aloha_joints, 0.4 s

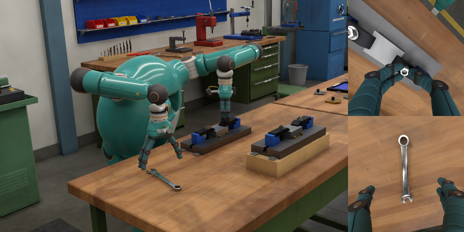R joints 127 90 -103 92 107 -82 130, 524 -398 75, -1 -1 -100, -26 -97 1, 126, tips 0 -75 145, 12 74 147, -12 74 147. L joints 122 60 -77 116 -76 88 -153, 427 89 91, 0 1 -100, -56 83 1, 8, tips 0 12 145, 12 -13 146, -12 -13 146. Torso joints 385. Base. Camera 1601 -1388 665, -68 67 -28, 71 70 -5
[2.128, 1.042, -1.344, 2.026, -1.320, 1.542, -2.662, 0.06, 0.000, 0.012, 0.145, 0.012, -0.013, 0.146, -0.012, -0.013, 0.146, 2.220, 1.564, -1.800, 1.607, 1.876, -1.433, 2.273, 1.00, 0.000, -0.075, 0.145, 0.012, 0.074, 0.147, -0.012, 0.074, 0.147, 0.385, 0.000, 0.000, 0.000]

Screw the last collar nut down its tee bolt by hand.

[2.140, 1.042, -1.357, 2.018, -1.312, 1.535, -2.382, 0.12, 0.000, 0.017, 0.145, 0.012, -0.017, 0.146, -0.012, -0.017, 0.146, 2.221, 1.564, -1.800, 1.607, 1.876, -1.433, 2.273, 1.00, 0.000, -0.075, 0.145, 0.012, 0.074, 0.146, -0.012, 0.074, 0.146, 0.385, 0.000, 0.000, 0.000]
